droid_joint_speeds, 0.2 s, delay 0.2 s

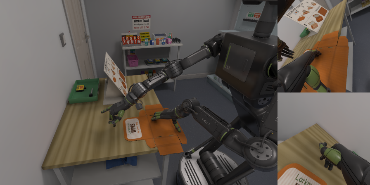R joints 62 0 -61 46 20 -54 46, 695 -14 866, 13 0 -99, 99 4 13, 0, tips 50 86 78, 22 60 128, 6 38 105, -10 36 102, -39 125 83. L joints 45 31 -75 110 32 -57 29, 418 2 821, 6 -2 -100, -66 75 -5, 96, tips 14 30 112, 21 -121 114, 4 -124 113, -13 -125 110, -29 -120 89. Torso joints 446. Base. Camera 665 614 1433, -12 -84 -52, -99 16 -2

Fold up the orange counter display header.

[-0.03, -0.04, -0.01, -0.11, -0.03, 0.10, 0.01, 1.00, 0.000, 0.000, 0.000, 0.000, 0.000, 0.000, 0.000, 0.000, 0.000, 0.000, 0.000, 0.000, 0.000, 0.000, 0.000, -0.19, 0.04, 0.01, 0.18, -0.59, 0.05, 0.14, 0.00, 0.004, 0.007, -0.001, 0.000, 0.000, 0.000, -0.002, -0.006, -0.003, 0.000, 0.000, 0.000, 0.000, 0.000, 0.000, 0.000, 0.000, 0.000, 0.00]
